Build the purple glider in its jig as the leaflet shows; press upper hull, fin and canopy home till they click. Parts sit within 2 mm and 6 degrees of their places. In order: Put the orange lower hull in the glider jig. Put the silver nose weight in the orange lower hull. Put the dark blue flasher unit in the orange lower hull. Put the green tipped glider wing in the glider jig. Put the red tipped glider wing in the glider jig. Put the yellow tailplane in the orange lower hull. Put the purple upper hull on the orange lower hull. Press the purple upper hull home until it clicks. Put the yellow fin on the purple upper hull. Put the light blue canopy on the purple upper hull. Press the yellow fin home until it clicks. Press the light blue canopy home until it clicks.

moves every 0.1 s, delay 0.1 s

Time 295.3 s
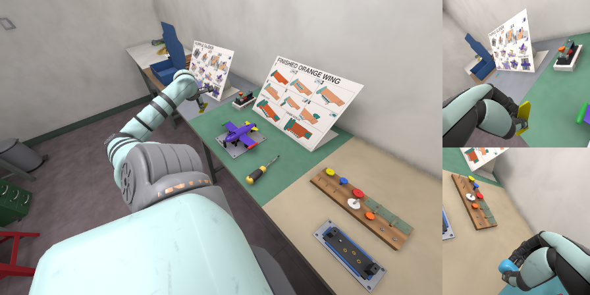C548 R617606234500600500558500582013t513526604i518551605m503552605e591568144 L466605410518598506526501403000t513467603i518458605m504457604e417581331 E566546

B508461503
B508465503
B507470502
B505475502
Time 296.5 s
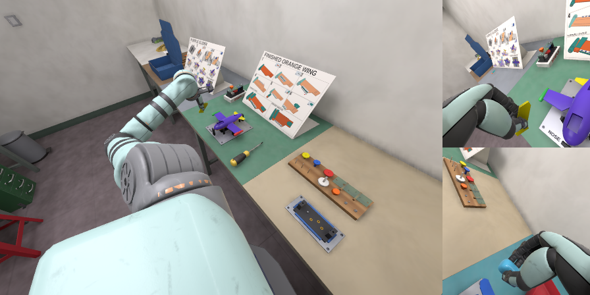C548 R617606234500600500558500582013t513526604i518551605m503552605e593568141 L466605410518598505526501403000t513467603i518458605m504457604e419581328 E566546

hold
L510500502502498500500
L521503506503495499500
L530505510505492499500
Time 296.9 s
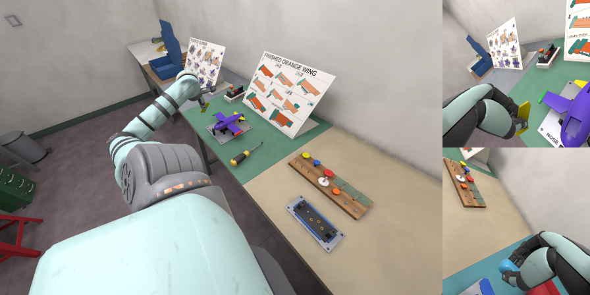C548 R617606234500600500558500582013t513526604i518551605m503552605e593568142 L469606411518598508528502404000t513467603i518458605m504457604e420581329 E566546

L537506513506490499500
L541507514507490498500
L541507513507490498500
L541507513507490498500
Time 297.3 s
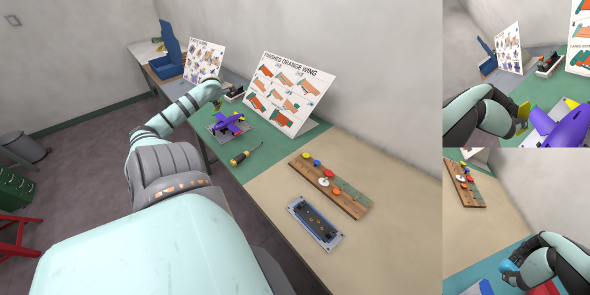C548 R617606234500600500558500582013t513526604i518551605m503552605e593568141 L486610417518597519542510410000t513467603i518458605m504457604e431584338 E566546

L541507513507490498500
L537511512506491498500
L531515510505492499500
L519516505
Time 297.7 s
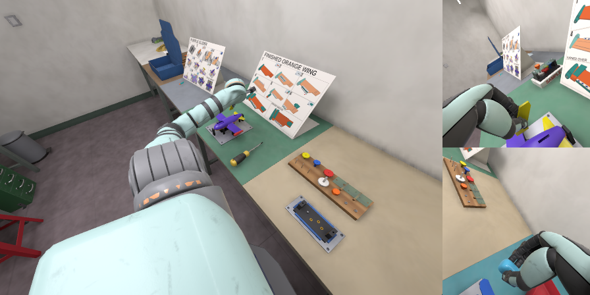C548 R617606234500600500558500582013t513526604i518551605m503552605e593568141 L503615424516594530555517418000t513467603i518458605m504457604e448589346 E566546

L507515501502498499500
L500509499
L499502498500500500500
hold
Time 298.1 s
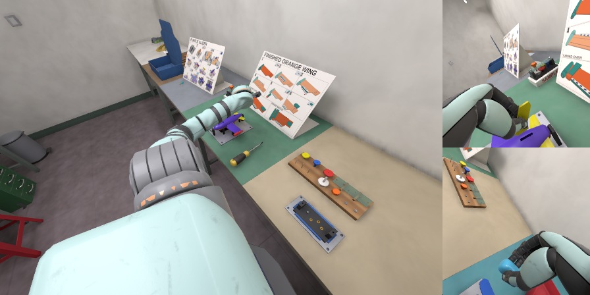C548 R617606234500600500558500582013t513526604i518551605m503552605e593568141 L506621425515593533558518421000t513467603i518458605m504457604e454592346 E566546

hold
L499503500500501499500e496497500
L498508500501502498500
L497506499
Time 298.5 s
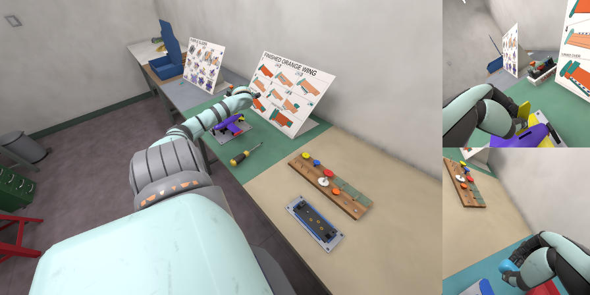C548 R617606234500600500558500582013t513526604i518551605m503552605e593568141 L506622426516593532557518420000t513467603i518458605m504457604e454592346 E566546

hold
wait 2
L500499499
L500500500499499500500
L499501500498499501500
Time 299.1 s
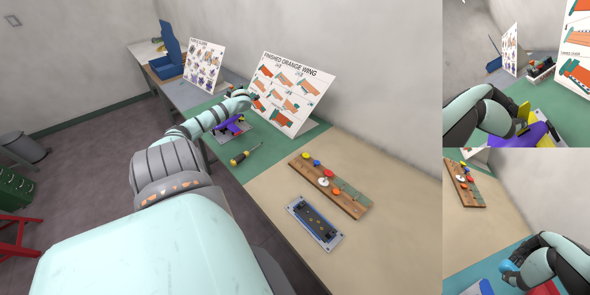C548 R617606234500600500558500582013t513526604i518551605m503552605e593568141 L506624426517593533557518420000t513467603i518458605m504457604e453592346 E566546

L499503499
L499504499
L500503499
L500501499
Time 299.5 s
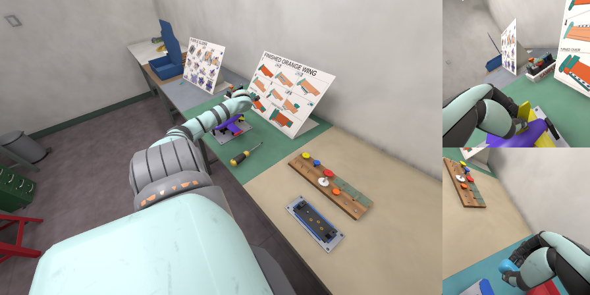C548 R617606234500600500558500582013t513526604i518551605m503552605e593568141 L506626426516594531557517420000t513467603i518458605m504457604e454592346 E566546

hold
hold
L499502499
L499505499
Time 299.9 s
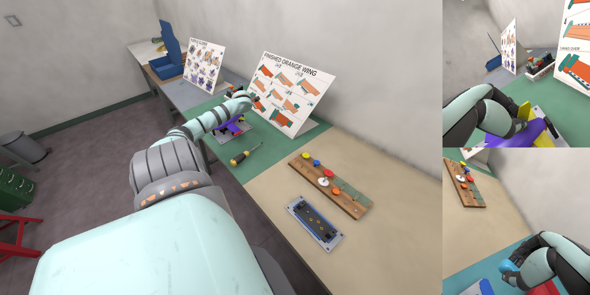C548 R617606234500600500558500582013t513526604i518551605m503552605e593568142 L506626426516594531557517420000t513467603i518458605m504457604e454593346 E566546

L499507499
L499508499t506464477m500512492
L499508499
hold
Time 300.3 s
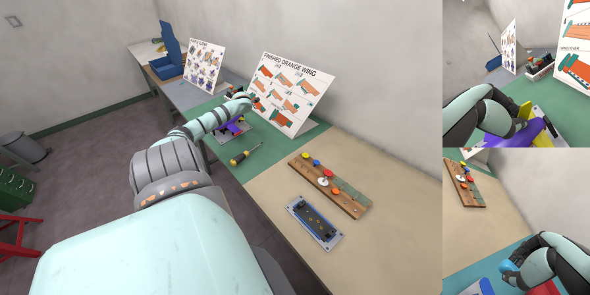C548 R617606234500600500558500582013t513526604i518551605m503552605e593568142 L506627426516593532557518420000t514467603i518458605m504457603e455593346 E566546

Lt506462473i497529481m500513493
hold
L498508500
L498510500
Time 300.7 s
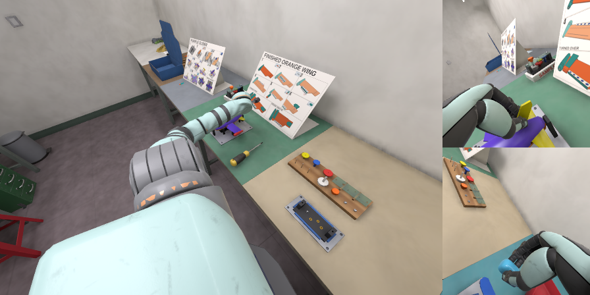C548 R617606234500600500558500582013t513526604i518551605m503552605e593568142 L506627426516593532557518420000t514466603i518457606m504457604e455593346 E566546

L499512500
L499512500
L498512501
hold
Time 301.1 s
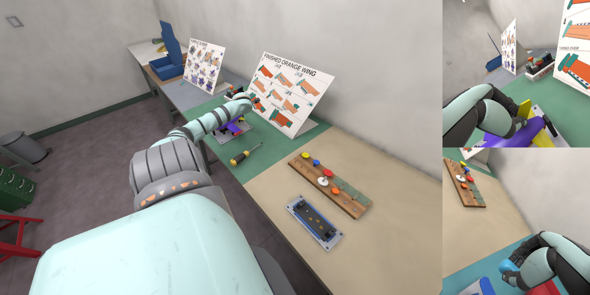C548 R617606235500600501558500582013t513526604i518551605m503552605e593568143 L506627427516593532557518420000t515465603i518456606m505456604e455593347 E566546

hold
L499514501
L498516501
hold
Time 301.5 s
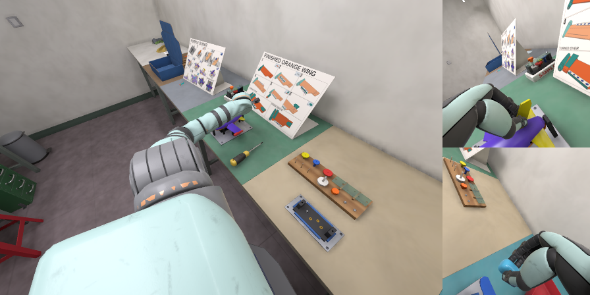C548 R617607235500600501558500582013t513526604i518551605m503552605e593568143 L506628427516593533557518420000t515465602i518456606m505456604e455593347 E566546

hold
hold
L499517501
L499518501
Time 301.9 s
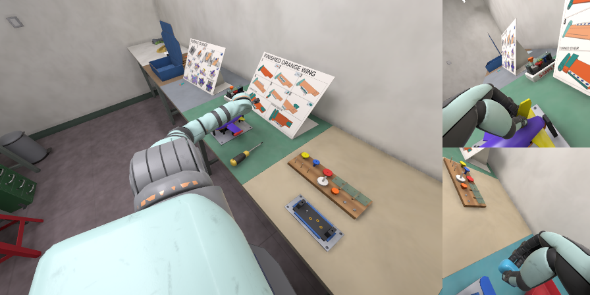C548 R617607235500600501558500582013t513526604i518551605m503552605e593568144 L506628427516593533557518420000t515465602i518456606m505456604e455593347 E566546

hold
hold
L498518501499500498500
L497518500500500496500
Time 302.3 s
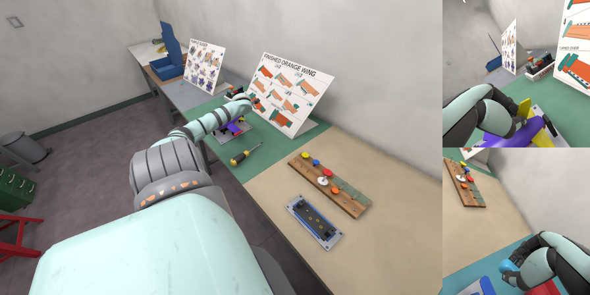C548 R617606235500600501558500582013t513526604i518551605m503552605e593568144 L506628427516593533557518420000t515464602i518456606m505456604e455594347 E566546

L496518500501500496500
L497518500500500497500
L497518500499500498500
hold
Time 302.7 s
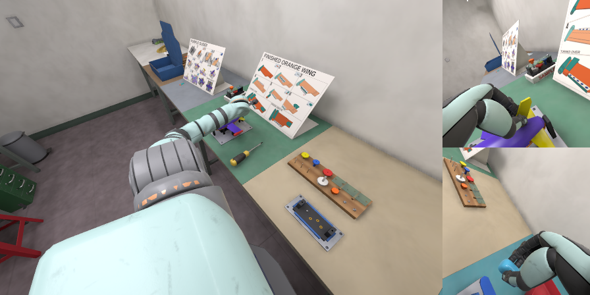C548 R617606235500600501558500582013t513526604i518551605m503552605e593568144 L506628427521591536558518420000t516464602i518455606m505455604e452594346 E566546

hold
hold
L498518500
L498519500
L497520500
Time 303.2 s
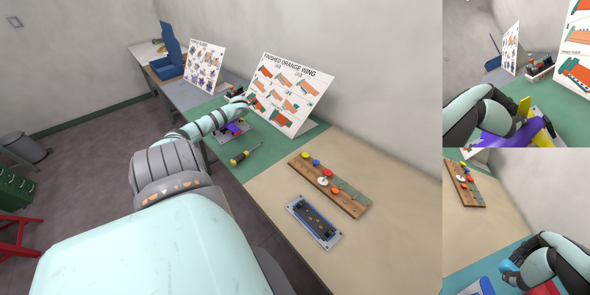C548 R617606235500600501558500582013t513526604i518551605m503552605e593568144 L506628427522590537558518420000t517463601i518455606m505455605e452594346 E566546

L497521500
Lt503467476i496533479
hold
hold
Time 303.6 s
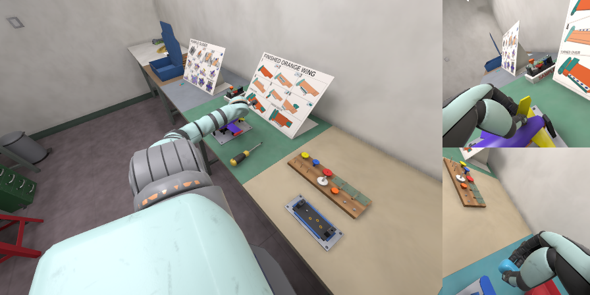C548 R617607235500600501558500582013t513526604i518551605m503552605e593568144 L506628427522590537558518420000t517463601i518454606m505455605e452594346 E566546

L498515500498499500500
L499509500499500500500e498500499
L499503499e497498500
L499499499500500500500
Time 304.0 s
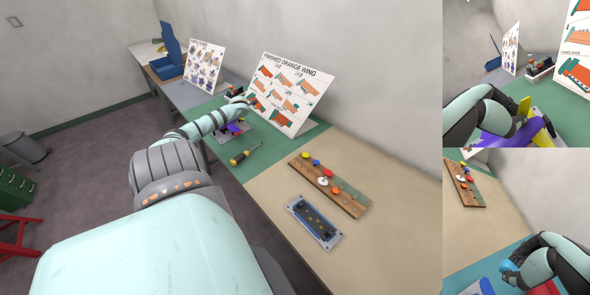C548 R617606235500600500558500582013t513526604i518551605m503552605e593568143 L506628426522590537557519420000t517463601i518454606m505455605e451594345 E566546

L499499499
hold
hold
hold
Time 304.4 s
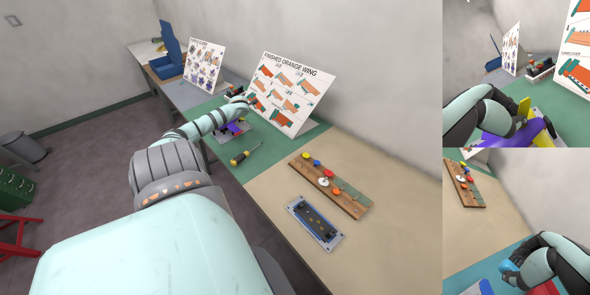C548 R617606234500600500558500582013t513526604i518551605m503552605e593568142 L506627425522590537558519420000t516463602i518455606m505455605e450594344 E566546

Lt502473484i497525486m500511494
Lt500490496i499509497m500504498
Lt500501500i500499500m499500500
Li500498500m497499500
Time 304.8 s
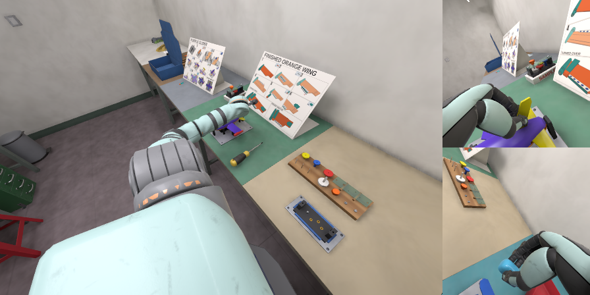C548 R617606234500600500558500582013t513526604i518551605m503552605e593568142 L506627425522590537558519420000t517464602i518454607m507455605e450594344 E566546

Lt500501500i500498500m499498500
Lt500502499i500498499m500498499
Lt499506500i500494499m500495499
Lt497509502i499494499m499495500
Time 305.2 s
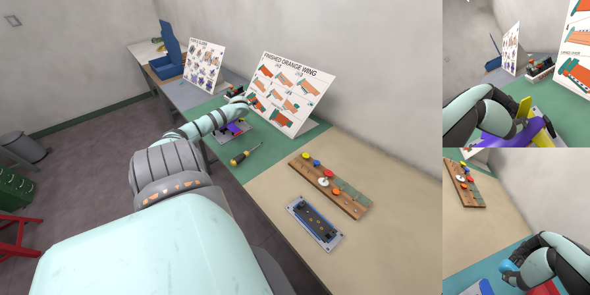C548 R617606234500600500558500582013t513526604i518551605m503552605e593568141 L506628425522590537558519420002t517466602i518451606m505452605e450594343 E566546

Li499496499
Lt497504502
Li500501500
L500497499498500502500
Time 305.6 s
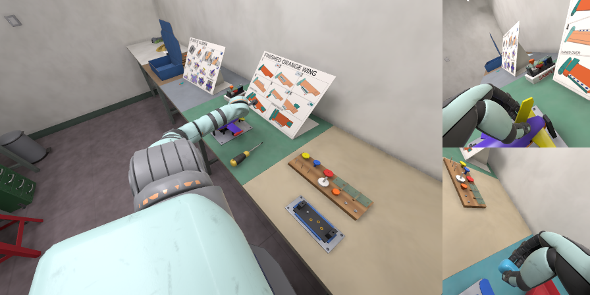C548 R617606234500600500558500582013t513526604i518551605m503552605e593568141 L506628425522590537558519420015t514474604i518447605m504448605e450594343 E566546

L500496500496499506500
L501496500494498509500
L501496500493498511500
L501496501492498512500
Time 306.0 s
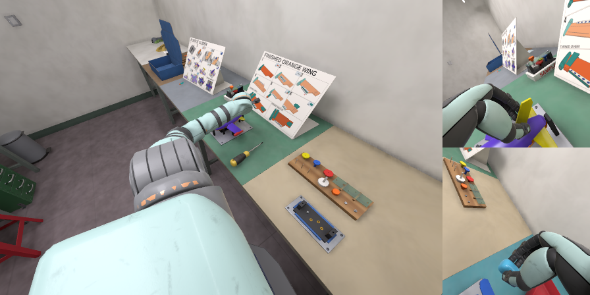C548 R617606234500600500558500582013t513526604i518551605m503552605e593568141 L506627425512594531557518420014t513474604i518447605m504448605e454593345 E566546

L501497501492498512500
L501498500492498512500
L501498500493498511500
L501498500494499509500
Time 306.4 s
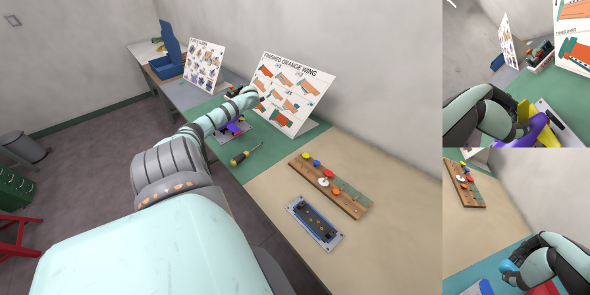C548 R617606234500600500558500582013t513526604i518551605m503552605e593568141 L506627425494598519556519419014t513474604i518447605m504448605e463592348 E566546

L500498499496499506500
hold
L499498499500500501500
hold
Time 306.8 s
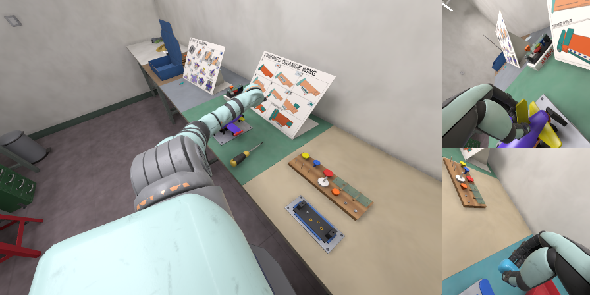C548 R617606234500600500558500582013t513526604i518551605m503552605e593568141 L506627425486598513556519419014t513474604i518447605m504448605e469592350 E566546

L500498499
L500498499500500500500
L500497500498500503500
L500496500496500506500
L501496500
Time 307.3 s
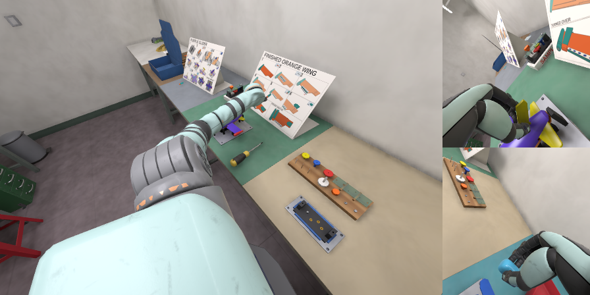C548 R617606234500600500558500582013t513526604i518551605m503552605e593568141 L506627426483598511555519419014t513474604i518447605m504448605e470591350 E566546

hold
L499498499
hold
Lt500498500i500503500m499503500
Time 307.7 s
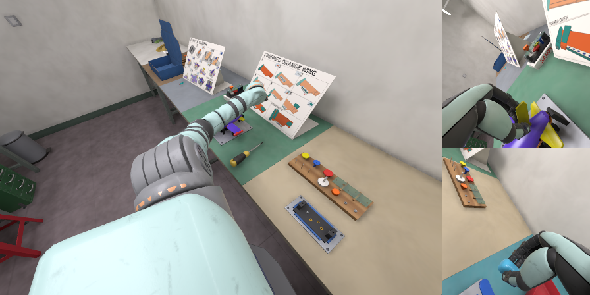C548 R617606234500600500558500582013t513526604i518551605m503552605e593568141 L506626426481598510555519418014t513474604i518447605m504448605e472591350 E566546

Lt500496500i500505500m499505500
Lt500496500i500506500m500505500
Lt500496500i500506500m500505500
Lt500496500i500506500m500505500
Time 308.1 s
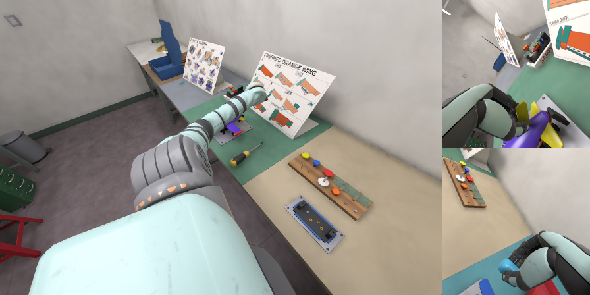C548 R617606234500600500558500582013t513526604i518551605m503552605e593568141 L506626426481598510555519418006t513471604i518452606m503452605e472590350 E566546

Lt500496500i500506500m500505500
Lm500504500
L499499498502500498500t501484493i499512494m501505497e495499501
L498499498504500495500t504468482i498521488m501509494
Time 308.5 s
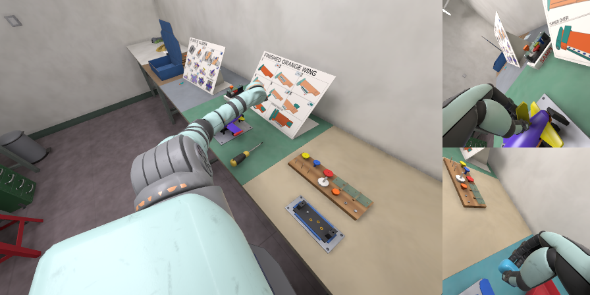C548 R617606234500600500558500582013t513526604i518551605m503552605e593568141 L506626426481598510555519418001t513470605i518457606m503456606e472590350 E566546

L498499498504500494500t507458469i497527481m501513490
L498498498503499495500m500512492
L499499498502500497500t507459471i497529481m500515491
L500498499t507461473
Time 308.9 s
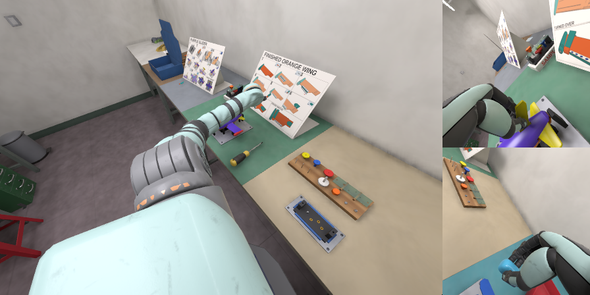C548 R617606234500600500558500582013t513526604i518551605m503552605e593568141 L506626425488598515556519420000t513466603i518457605m504456605e468591350 E566546

hold
hold
L499502499
L498506498
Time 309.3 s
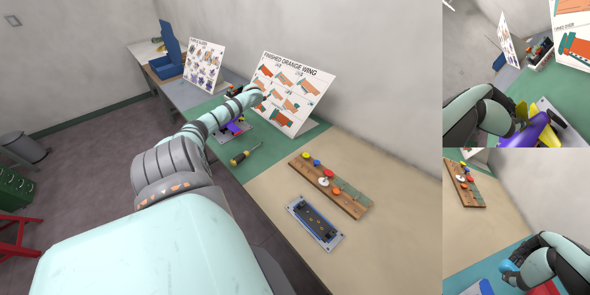C548 R617606234500600500558500582013t513526604i518551605m503552605e593568141 L506626425489598516556519420000t513466603i518457606m504456605e467591350 E566546

L498509498
L498512499
L498515499
L498518499
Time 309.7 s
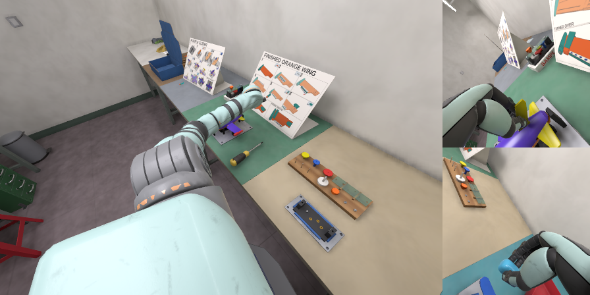C548 R617606234500600500558500582013t513526604i518551605m503552605e593568143 L506627426489598517556520420000t513465603i518457606m504456605e467591351 E566546

Rt501516495i499489496 L498518500
hold
hold
L498511500
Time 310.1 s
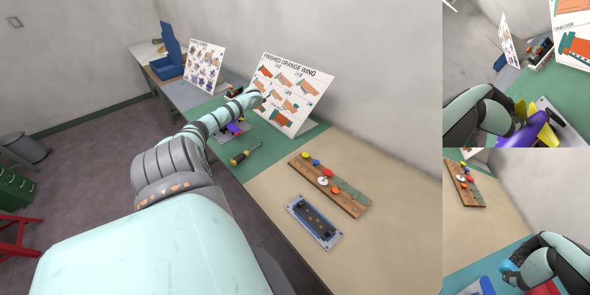C548 R617606235500600501558500582013t512526604i517551605m503552605e593568144 L506627427489598518556521420000t513465603i518456606m504455605e468592351 E566546

L499505499499500500500
L499501499500500500500
L499499499
L499499498500501500500
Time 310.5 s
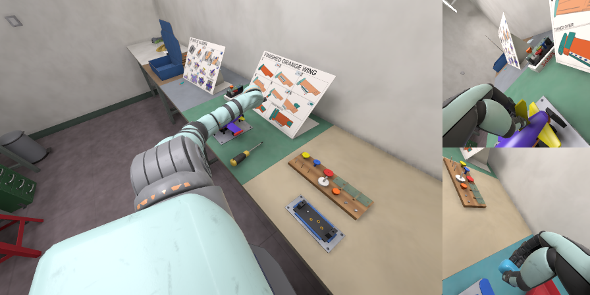C548 R617606234500600500558500582013t512526604i517551605m503552605e593568142 L506627425489598517556521420000t513465603i518456606m504455605e467592349 E566546

hold
L499499498500501500500
hold
hold
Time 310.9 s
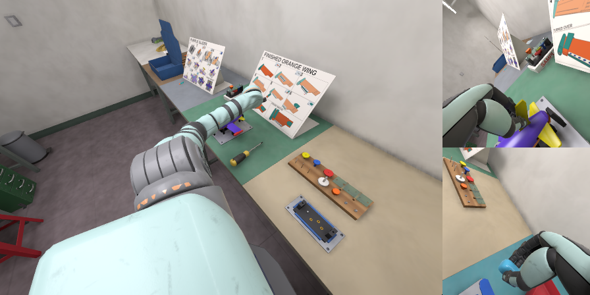C548 R617606234500600500558500582013t512526604i517551605m503552605e593568141 L506627425489598518555521419000t513465603i518456606m504456605e466592349 E566546

hold
L499500499500501500500
hold
hold
L499498499
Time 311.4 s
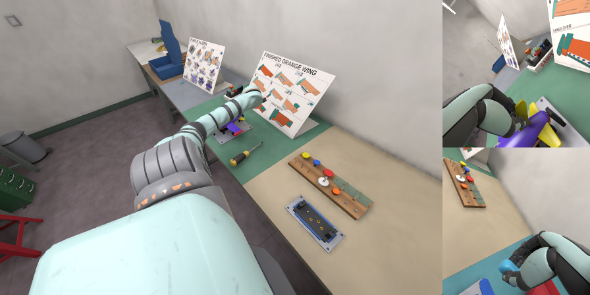C548 R617606234500600500558500582013t512526604i517551605m503552605e593568141 L506627425489598518554521419000t513465603i518456606m504456605e466592349 E566546

L499497499500501500500
hold
hold
hold
Lt503478489i498517492m500508496
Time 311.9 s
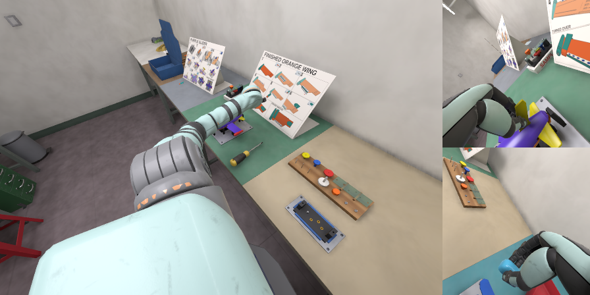C548 R617606234500600500558500582013t512526604i517551605m503552605e593568141 L506626425489598518554521418000t513465603i518456606m504456605e465592349 E566546

Lt499500500i500501500m500501500
Lt500501500i500499500m500499500
Lt500501500i499498500m500498500
Lt500501499i500498499m500498499
Lt500501499i500494500m500497499
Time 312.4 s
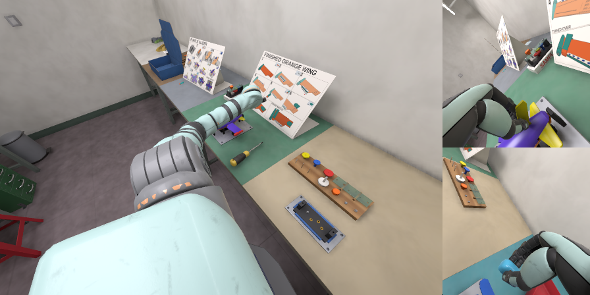C548 R617606234500600500558500582013t512526604i517551605m503552605e593568141 L506626425489598518554521418001t513469604i518455606m504454606e465592349 E566546

Lt500505500i500490499m500494500
Lt500505500i500488497
Lt500504501i500492498m499496501
Lt500501500i500498499
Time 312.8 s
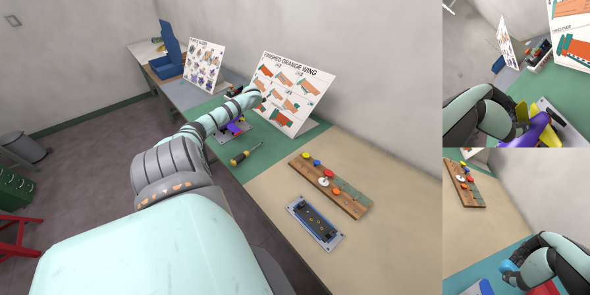C548 R617606234500600500558500582013t512526604i517551605m503552605e593568141 L506626425489598518554521418011t513473604i518449606m504449605e465592349 E566546

R498499504500499500500 L500493499t500499501
R494498514500496500500 L500484499i500503501e500494503
R491497526501493500500 L499477499
R488497536501491500500 L498474498
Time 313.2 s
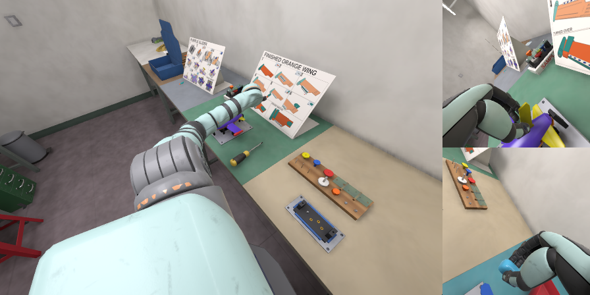C548 R616606237500600500556500583013t512526604i517551605m503552605e594569144 L506623425489598518553521418014t513474605i518447605m504448606e465591350 E566546

R486497541501489500500 L494474493498503499500
R485497543501488500500 L486475486496507498500
R484496543501489500500 L479477480494510498500
R484496542501489500500 L475479475492512497500e464495492
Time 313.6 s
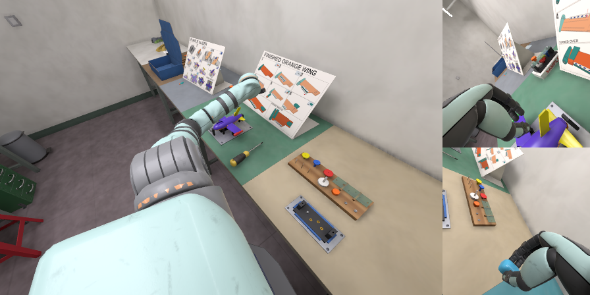C548 R610606254499600501542500591013t512526604i517551605m503552605e599572159 L503613422492598516549518415013t513473605i518448606m503448606e459589349 E566546

R485496543502488500500 L475481474492513497500
R486497543502488500500 L477482476492512498500
R486497542502489500500 L481485480493510498500
R487497540501490500500 L485489485494508498500
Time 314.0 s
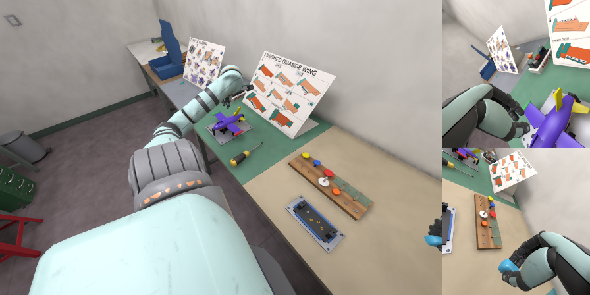C548 R604604274499600502525499597013t512526604i517551605m503552605e601574178 L494605411498600506533506406012t513473605i518448606m503448606e445587345 E566546

R489497534501491500500 L490493490496505499500
R491497524502493500500 L496496495
R494498513
R498498504501499500500 L500497498
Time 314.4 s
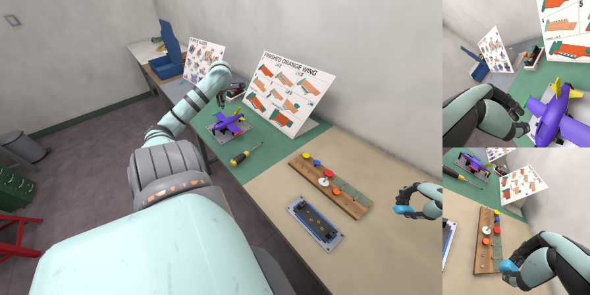C548 R599604289498600503511498599013t512526604i517551605m503552605e600573192 L489602407500600500525500403012t513473605i518448606m503448606e440587342 E566546

hold
hold
hold
hold
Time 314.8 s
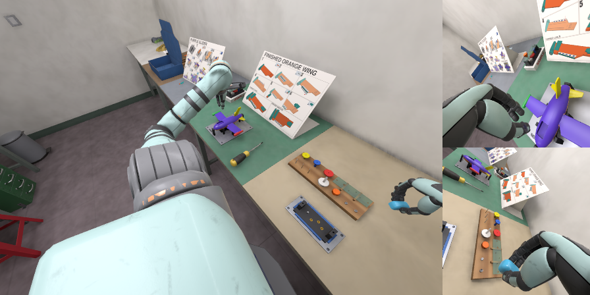C548 R598604291498600503510497599013t512526604i517551605m503552605e600573194 L489602407500600500526500403012t513473605i518448606m503448606e440587342 E566546

hold
B501506506
B502515518
R498499502 B503526530
B503536541
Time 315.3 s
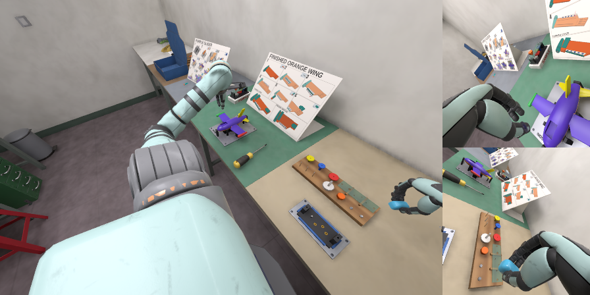C548 R598604292498600504510496599013t512526604i517551605m503552605e599574193 L489601407500600501526501403012t513473605i518448606m503448606e441587344 E566546

R497499505499500499500 B504546551
B505553560
B505558567
B504563572
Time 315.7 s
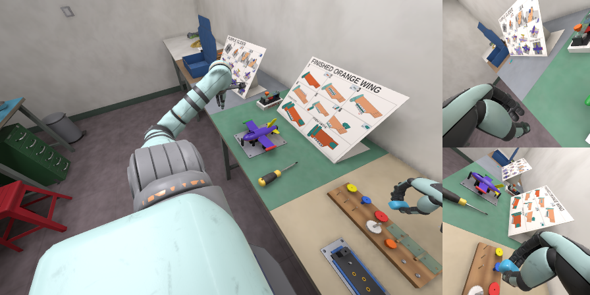C548 R598604291498600503510497599013t512526604i517551605m503552605e599573188 L489602407500600500526500403012t513473605i518448606m503448606e443587340 E566546

B504565574
B504565574
B504563572
B504560569
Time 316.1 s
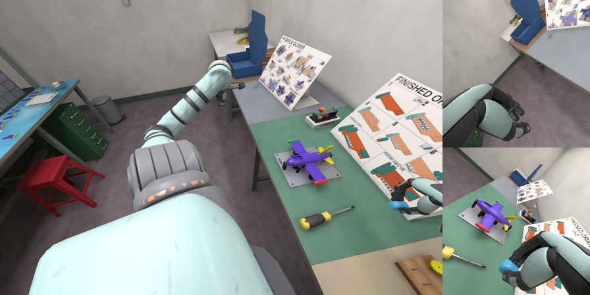C548 R598604291498600503510497599013t512526604i517551605m503552605e599573187 L489603406500600500526500403012t513473605i518448606m503448606e443587339 E566546

B504555563
B504549555
B504540545
B503530534
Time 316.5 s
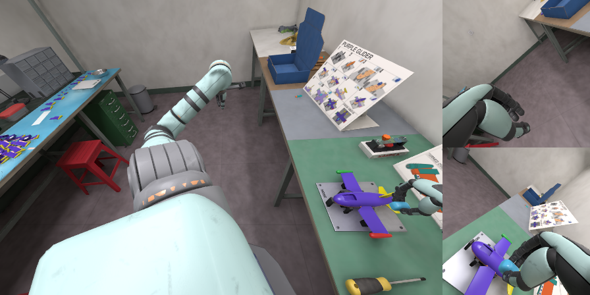C548 R598604290499600503510497599013t512526604i517551605m503552605e600573188 L489603406500600500526500403012t513473605i518448606m503448606e443587339 E566546

B502520523
B501509511
hold
hold
